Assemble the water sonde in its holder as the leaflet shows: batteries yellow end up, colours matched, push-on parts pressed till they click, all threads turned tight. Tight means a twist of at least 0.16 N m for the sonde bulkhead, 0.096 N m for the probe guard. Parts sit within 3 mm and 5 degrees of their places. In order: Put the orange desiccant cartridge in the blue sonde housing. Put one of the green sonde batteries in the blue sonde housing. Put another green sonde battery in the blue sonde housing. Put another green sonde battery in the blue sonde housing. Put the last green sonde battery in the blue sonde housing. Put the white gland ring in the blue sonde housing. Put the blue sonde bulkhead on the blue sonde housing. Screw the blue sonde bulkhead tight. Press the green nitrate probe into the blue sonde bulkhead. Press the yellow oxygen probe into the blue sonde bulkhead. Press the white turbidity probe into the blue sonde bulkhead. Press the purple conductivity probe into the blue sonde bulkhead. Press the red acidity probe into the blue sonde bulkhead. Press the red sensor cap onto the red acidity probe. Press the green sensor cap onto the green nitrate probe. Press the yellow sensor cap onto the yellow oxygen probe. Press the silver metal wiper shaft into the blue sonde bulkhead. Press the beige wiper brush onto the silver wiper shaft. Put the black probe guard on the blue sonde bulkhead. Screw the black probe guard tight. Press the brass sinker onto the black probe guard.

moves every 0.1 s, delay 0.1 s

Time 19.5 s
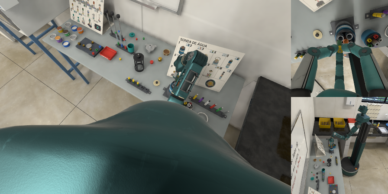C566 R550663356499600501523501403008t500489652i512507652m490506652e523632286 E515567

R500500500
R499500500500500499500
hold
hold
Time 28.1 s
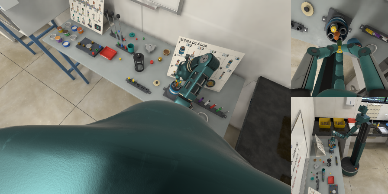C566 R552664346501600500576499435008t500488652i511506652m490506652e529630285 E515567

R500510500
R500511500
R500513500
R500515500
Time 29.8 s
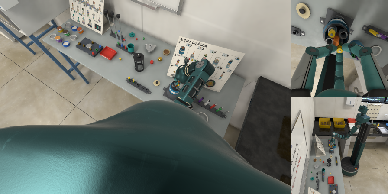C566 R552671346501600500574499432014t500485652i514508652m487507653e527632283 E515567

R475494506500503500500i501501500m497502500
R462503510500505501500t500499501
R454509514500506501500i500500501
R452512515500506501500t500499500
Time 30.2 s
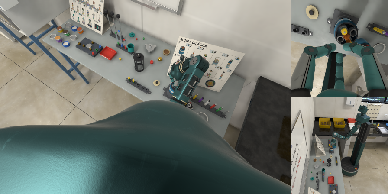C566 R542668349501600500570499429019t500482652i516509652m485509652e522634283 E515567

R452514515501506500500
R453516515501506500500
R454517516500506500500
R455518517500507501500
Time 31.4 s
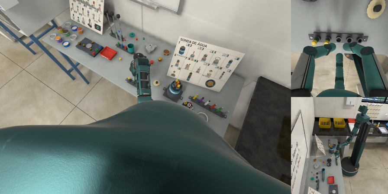C566 R483691370501600500548499412020t500481652i516509653m484509652e498633289 E515567

R485506506
hold
hold
R501499499500500500500
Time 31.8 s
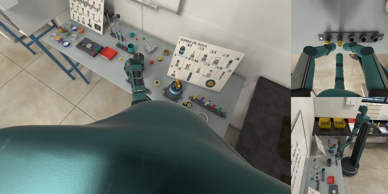C566 R476694373500600500545500411020t500481652i516509653m484509652e494631292 E515567

hold
R500502500t500499500i501501500m499501500
R501509500
R501516500
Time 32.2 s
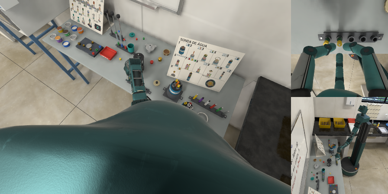C566 R476694373500600500545500411020t500481652i516509653m484509652e494631292 E515567

R501518500
R500516500
R500510500
hold
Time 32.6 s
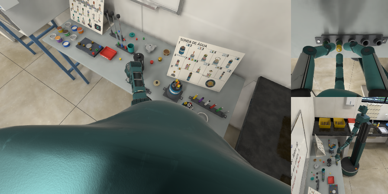C566 R476701373500600500545500411022t500480652i517510653m483510652e494631293 E515567

hold
hold
R500500500500499500500t500505500i495497500m504497500
R500500500500498500500
R500500500500497500500i495497500m504497500
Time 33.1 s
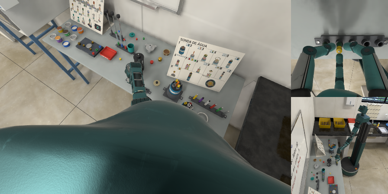C566 R476702373500600500546500411021t500481652i516509653m483510653e494631293 E515567

R500500500500497500500t500505500i495497500m505497500
R500500500500498500500t500505500i495497500m505497500
R500499500500498500500t500502499i496498498m504498498
R500491499t500507495i488493492m511493492
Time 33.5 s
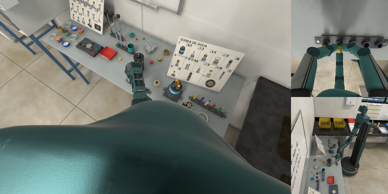C566 R476702373500600500549500413011t500486653i512507654m487507654e494630294 E515567

R501482500t500513492i481489487m519489487
R507476498500501500500t500516491i480488486m520488486
R516475495499502500500t500515492i481489487m519489487
R529475490499504500500
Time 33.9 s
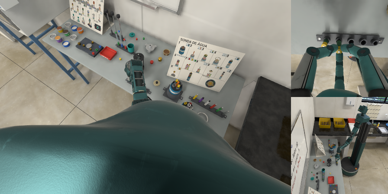C566 R477696372500600500550500413008t500487652i510506652m488507652e495632292 E515567

R541476487500506500500
R547478485500507500500
R548480485499508500500
R548481485499508500500
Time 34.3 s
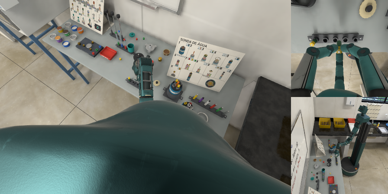C566 R492685368500600501543501410008t500487652i510506652m488507652e501635286 E515567

R548481485499507499500
R547481485500507499500
R547480485500508500500
R548480484499508500500
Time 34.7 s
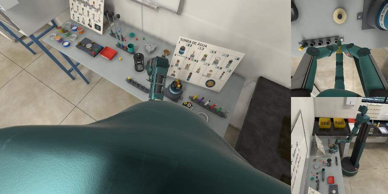C566 R513677361500600501532500405008t500487652i510506652m488507652e508637281 E515567

R548479485499507499500
R547479486499507499500
R545480486499507500500
R539482487500506500500
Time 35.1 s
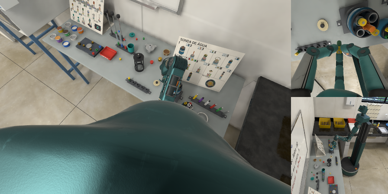C566 R533668355500600500522500402008t500487652i510506652m488507652e514637281 E515567

R530486490500505499500
R517493494
hold
hold
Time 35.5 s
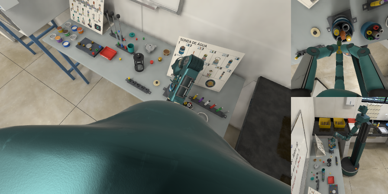C566 R546663350500600500515500401008t500487652i510506652m488507652e520635281 E515567

hold
hold
hold
R500500501
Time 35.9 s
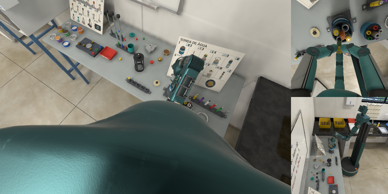C566 R546663350501600500515500401008t500487652i510506652m488507652e520635281 E515567

hold
hold
hold
R500502499
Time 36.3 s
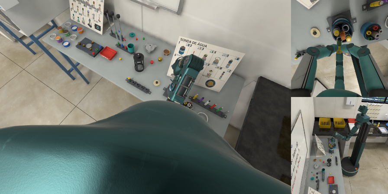C566 R546663350501600500515500401008t500487652i510506652m488507652e520635282 E515567

R501504499m518488488
R501506499
R500508500m518488488
R500510500m518488487
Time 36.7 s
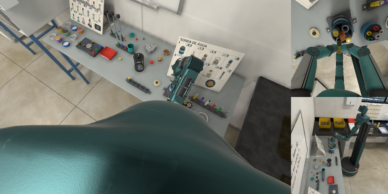C566 R546665350501600500515500401008t500487652i510506652m488507652e520635281 E515567

R499511500m518488487
R500511500m518488488
R500511500m518488488
R500510500m518488488
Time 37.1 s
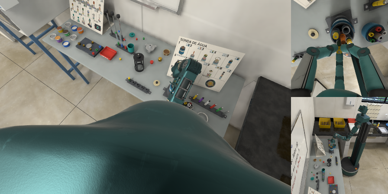C566 R546669350501600500515500401008t500487652i510506652m488507652e519636279 E515567

R500509500m518488488
R500506500m518488488
Rm518488488
Rm518488488
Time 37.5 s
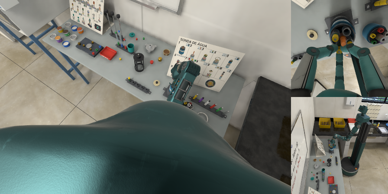C566 R546672350501600500515500401008t500487652i510506652m488507652e518637279 E515567

Rm518488488
R500500500t500511494i486492491m514490491
R500500500500499501500t500504498i495497497m505497497
R500500500500498501500t500499500i501500500m499500500
R500500500500497500500t500499500
R500498500500497500500t500498500i501501500m499501500
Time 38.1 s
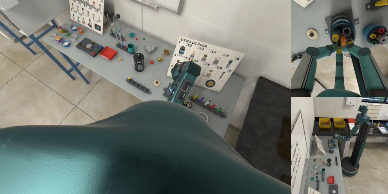C566 R546672350500600500517500401011t500486652i511506652m487508652e519637278 E515567

R500491501500498500500t500498500i502501500m499501500
R497484502500499500500t500498500m498501500
R484490506500495500500i502501500
R469503511500491500500i503502500
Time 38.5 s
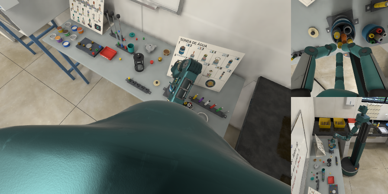C566 R545668351500600500520500402015t500483652i513507652m485508652e519636280 E515567

R458513515500488500500t500499500
R452516517500487500500
R449517518500486501500
R450517518500486501500
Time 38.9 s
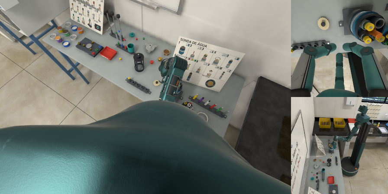C566 R527673357500600500537500407019t500482652i515509652m485509652e514636281 E515567

R450517518500486500500t500499500
R450518517500485500500
R450518517501485501500m499500500
R450517518501486501500
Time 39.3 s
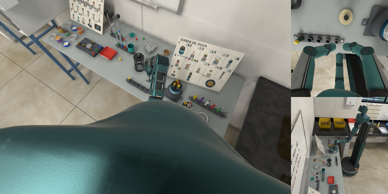C566 R505681365501600499556499417019t500482652i516509652m485509652e507635286 E515567

R449516518501486501500
R449516518500486501500
R450517518500486501500
R452516517501486500500
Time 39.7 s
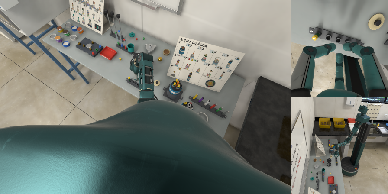C566 R484688372500600499572499431020t500481652i516509652m484509652e500631293 E515567

R459514515501488500500
R468510512501491501500
R483505507501495501500
R495501502
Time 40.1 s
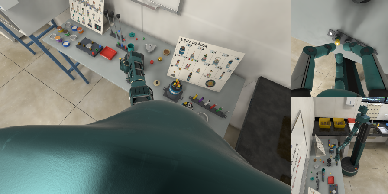C566 R468694378500600499582499443020t500481652i516509652m484509652e493623304 E515567

hold
hold
R500500500
hold
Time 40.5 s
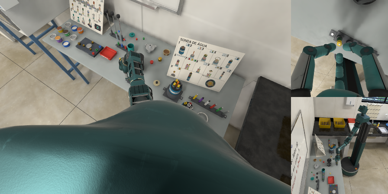C566 R467694378500600500583500444020t500481652i516509652m484509652e492622305 E515567

R500505500t500499500i502501500m499501500
R500513501
R501518500
R500518501
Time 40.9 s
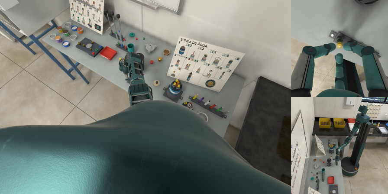C566 R467698378500600500582500443022t500481652i517510652m483510652e492621306 E515567

R500514500
R500507500
R500502500
hold
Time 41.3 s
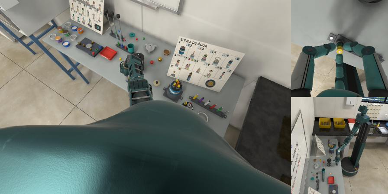C566 R467702378500600500582500443023t500480652i517510652m483510652e492618309 E515567

hold
R500500500500501500500t500504500i496498500m504498500
R500500500500502500500
R500500500500502500500t500504500i496497500m504497500
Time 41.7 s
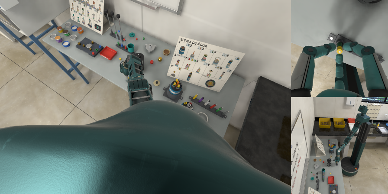C566 R467702379500600500582500443020t500482652i516509653m484509653e491618309 E515567

R500500499500503500500t500504501i495497500m505497500
R500500499500503500500t500504501
R500498500500503500500t500505500i495497500m502499500
R500491500t500504498i495497497m506497497
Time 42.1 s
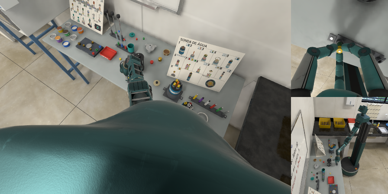C566 R467702379500600500580500439012t500486653i513507653m488507653e491619308 E515567

R501482500t500509494i487492491m514492491
R507475498t500514491i480489486m521488486
R517473495500501500500t500515491i480489486m521488486
R530473493i481489487m520489487
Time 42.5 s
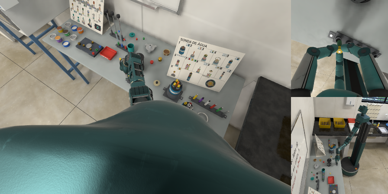C566 R469694378500600500579500439008t500488652i511506652m489506652e493623304 E515567

R541475491499502500500
R547477490499503500500
R548478491
R548479491499502500500
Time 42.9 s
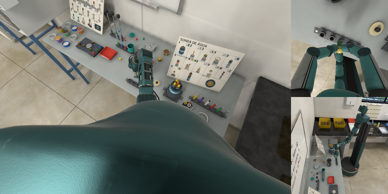C566 R486683374500600500577500436008t500488652i511506652m489506652e500628297 E515567

R549479491499503500500
R549480492
R549480493500502500500
R549479493500503500500
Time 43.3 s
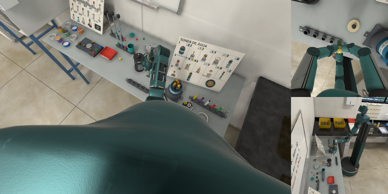C566 R507675370499600500575501434008t500488652i511506652m489506652e509630295 E515567

R550479493
R549480492499502499500
R549481491499502499500
R549482490500503500500
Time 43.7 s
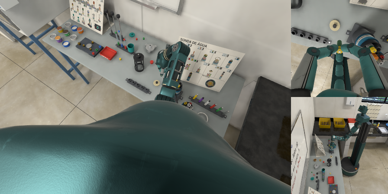C566 R528666367500600500572500431008t500488652i511506652m489506652e518628295 E515567

R549484487500503500500
R547489481499503500500
R544496476499503499500
R532503474500503499500
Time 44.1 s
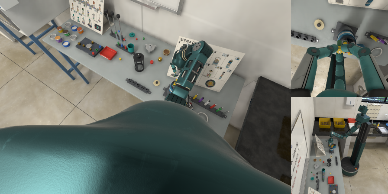C566 R549660360499600500569500428008t500488652i511506652m489506652e528625295 E515567

R519508476500502500500
R508507486
R502503495
hold
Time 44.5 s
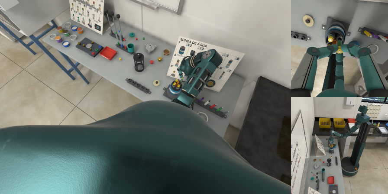C566 R556663353499600500568501426008t500488652i511506652m489506652e532627289 E515567

hold
R500502501498500499500
R500504501
R500506501
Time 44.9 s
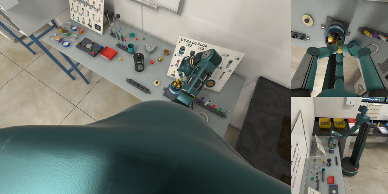C566 R556663353500600499568499426008t500488652i511506652m489506652e531627289 E515567

R500508500
R500510500
R500511500
R500511500
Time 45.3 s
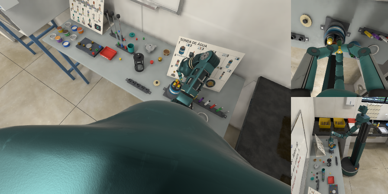C566 R556667353500600498568499426008t500488652i511506652m489506652e531628289 E515567

R500510500
R500510500
R500510500
R500506500
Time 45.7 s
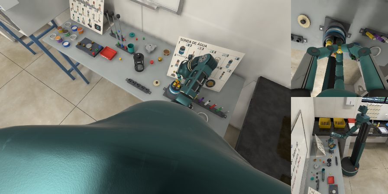C566 R556672353500600498568499426008t500488652i511506652m489506652e530628288 E515567

hold
hold
R500500500500501500500t500511494i485492491m515491490
R500500500500502500500t500504498i495497497m505497497
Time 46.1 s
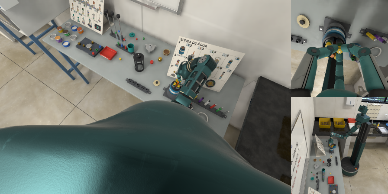C566 R556673353500600498567499426008t500488652i511506652m489506652e530629288 E515567

R500500500500503500500t500499500i501500500m499500500
R500498500500503500500t500499500
R500491500t500498500i501501500m499501500
R500484500t500498500i502501500m498501500
